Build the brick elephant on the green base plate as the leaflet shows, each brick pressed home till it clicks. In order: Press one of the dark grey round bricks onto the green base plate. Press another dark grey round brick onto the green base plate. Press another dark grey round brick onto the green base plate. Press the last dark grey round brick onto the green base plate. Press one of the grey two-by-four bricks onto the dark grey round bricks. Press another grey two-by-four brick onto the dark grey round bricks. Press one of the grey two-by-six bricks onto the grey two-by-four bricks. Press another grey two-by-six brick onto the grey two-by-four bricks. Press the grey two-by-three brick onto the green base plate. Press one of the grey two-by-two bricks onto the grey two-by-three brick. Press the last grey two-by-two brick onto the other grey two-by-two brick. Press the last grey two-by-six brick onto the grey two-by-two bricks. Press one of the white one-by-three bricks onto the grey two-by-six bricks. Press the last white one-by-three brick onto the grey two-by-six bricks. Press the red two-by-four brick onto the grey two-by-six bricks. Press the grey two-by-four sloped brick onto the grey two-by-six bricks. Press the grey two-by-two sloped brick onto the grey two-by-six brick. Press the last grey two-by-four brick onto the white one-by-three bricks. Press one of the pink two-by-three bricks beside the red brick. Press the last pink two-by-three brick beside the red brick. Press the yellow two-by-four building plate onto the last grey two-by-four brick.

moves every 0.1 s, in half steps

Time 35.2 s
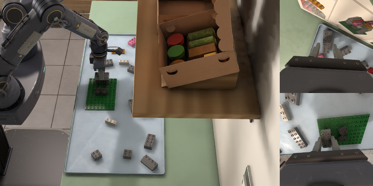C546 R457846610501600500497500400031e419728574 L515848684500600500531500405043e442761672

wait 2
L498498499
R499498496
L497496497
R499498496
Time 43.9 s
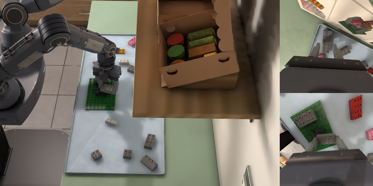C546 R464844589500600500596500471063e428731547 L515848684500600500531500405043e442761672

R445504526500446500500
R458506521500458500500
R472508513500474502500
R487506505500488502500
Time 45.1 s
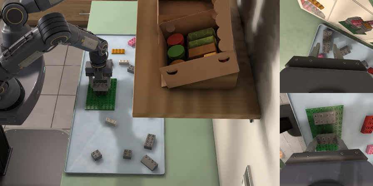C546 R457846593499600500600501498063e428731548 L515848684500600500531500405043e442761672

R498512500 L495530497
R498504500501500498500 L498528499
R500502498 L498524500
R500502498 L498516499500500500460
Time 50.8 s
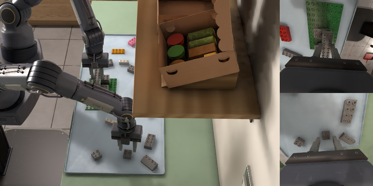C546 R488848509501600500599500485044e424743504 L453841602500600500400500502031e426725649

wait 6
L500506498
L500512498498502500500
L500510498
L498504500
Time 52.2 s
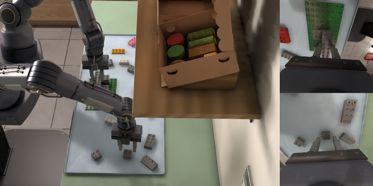C546 R488848509501600500599500485044e424743504 L453844601500600500400500503031e428727647

L499516502
L499522502
hold
hold
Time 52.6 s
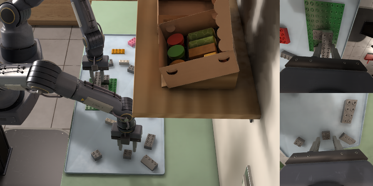C546 R488848510501600500599499485044e424743504 L453845601500600500400500503031e428727647

L499508502
L499500502500500500515
L499498502500500500512
hold
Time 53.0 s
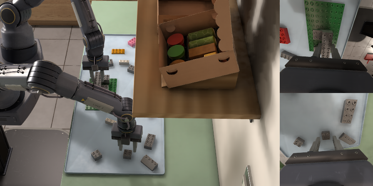C546 R488848509500600500599500485044e424744504 L453845601500600500400500503039e428727647

hold
L496496501
L498488500
L499476504
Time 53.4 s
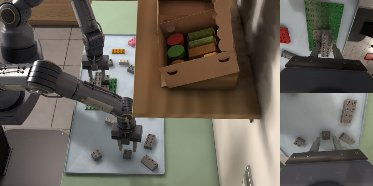C546 R488848509501600500599500485044e424743504 L453843601500600500400500503043e427727647

L500464525500496500500
L502462549500492500500
L505478577500486500500
L506502597500484500540
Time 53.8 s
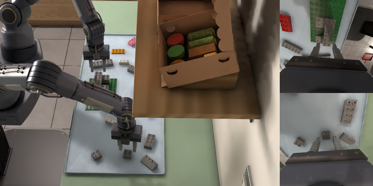C546 R488848509501600500599500485044e424743504 L454838610501600500400501497043e423722655

L506520606500482500540
L508528605500482500540
L507532601500482500540
L505534594500484500540
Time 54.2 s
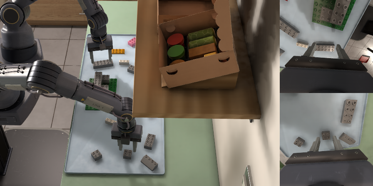C546 R488848510501600500599500485044e424743504 L456844633500600500401500483077e420723666

L504530565500488500538
L502524541
R498498500 L500512516
hold
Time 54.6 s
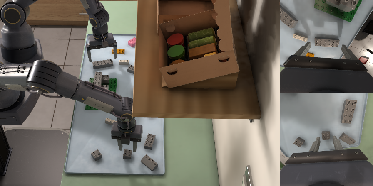C546 R488848510501600500599500485044e424743504 L456848641500600500402500479108e421725670

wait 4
L498500499
hold
hold
hold
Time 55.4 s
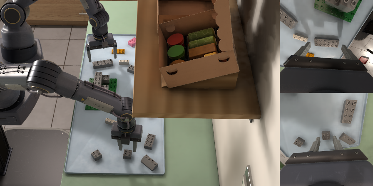C546 R488848510501600500599500485044e424743504 L456848641500600500402500479108e421725670

L498510499
L495522497
L496530499
L498530499e520522497
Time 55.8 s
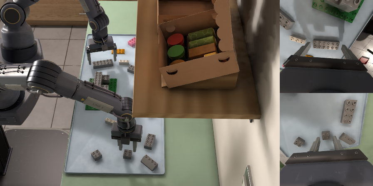C546 R488848510501600500599500485044e424743504 L456853640500600500402500480108e424727668

L498526500e518520499
L498518500
L499508502
hold
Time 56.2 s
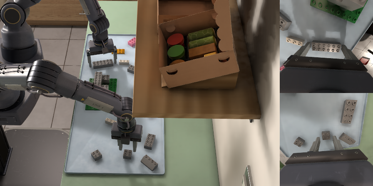C546 R488848510501600500599500485044e424743504 L456856640500600500402500479108e426730668

L498500500
L498500500500500500460
L498500500500500500460
L498498500500500500460
hold
L498498500500500500460
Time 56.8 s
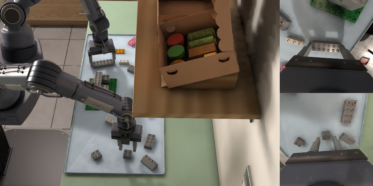C546 R488848510501600500599500485044e424743504 L456856640500600500402500479095e426730668

L498500500500500500490
L498500500500500500490
L498500500500500500490
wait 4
L498490500
L500474498500498500500
L499446490500488500500
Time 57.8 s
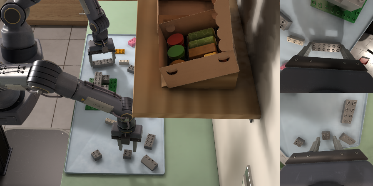C546 R488848510500600500599500485044e424743504 L456854640500600500402500479095e425729668

L500426477500478500500
L503428462500462500500
L506444449500452500500
L507462445500446500500
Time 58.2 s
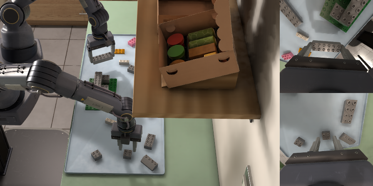C546 R488848510501600500599500485044e424743504 L457841633500600500410500456095e419721665

L508470442500444500500
L507478445500444500500
L506482443500444500500
L504486443498444500500
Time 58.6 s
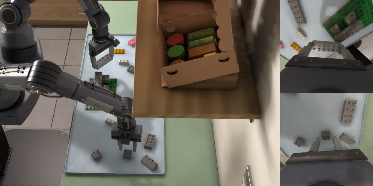C546 R488848510501600500599500485044e424743504 L458836623500600500431500428095e418719656

L506488443498444499500
L506492443500444498500
L507496445500444500500
L505502445500446500500
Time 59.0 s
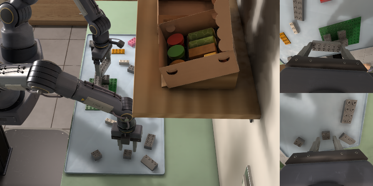C546 R488848510501600500599500485044e424743504 L460834609500600500469500405095e419719645

L504508450500450500500
L503512462500462498500
L503514479500476498500
L500510492
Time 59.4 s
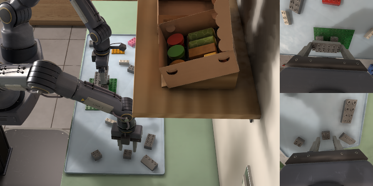C546 R488848509501600500599500485044e424743504 L461837601501600500496500400095e420721636

hold
L498498500498500500500
hold
hold
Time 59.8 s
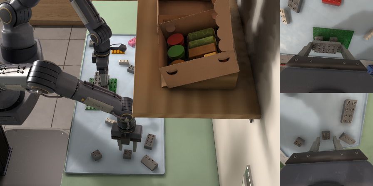C546 R488848509501600500599500485044e424743504 L461837601500600500498500400095e421721636

L499500502
hold
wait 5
L500506502
L502512501
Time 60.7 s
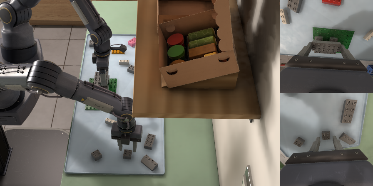C546 R488848509501600500599500485044e424743504 L462838601500600500498500400095e421721636

L502518501
L499522502
L497520503
L494516501500500500500
